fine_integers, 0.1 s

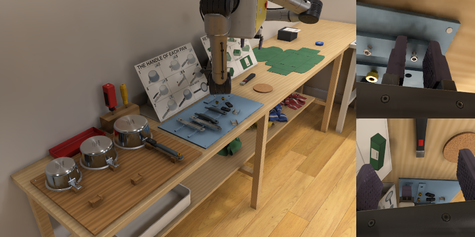R 29 -464 182, 1 14 -99, -100 6 0, 94. L 136 -167 24, 0 0 -100, -34 -94 0, 23. Base. Camera -321 1497 865, 34 -79 -51, -93 -37 -4
2881,-46438,18230,-20847,22079,1432,9400,13630,-16745,2400,30945,-5360,-24,2347,0,0,0

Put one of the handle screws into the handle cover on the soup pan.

2878,-46436,18231,-20848,22079,1434,9400,13614,-16728,2377,30947,-5361,-25,47,-4,6,0
